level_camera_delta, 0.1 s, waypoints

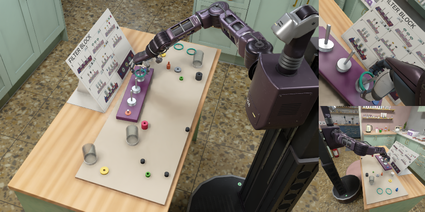R -49 1087 1211, 0 100 0, -100 0 9, 50, tips 13 8 105, 20 68 106, 5 72 105, -8 35 53, -18 33 48. Base. Camera 1168, 3 74 68, 100 -4 0

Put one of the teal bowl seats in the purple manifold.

R500524500501499501485t500502500i500498500m500501500r500500500l500500500 B500500500
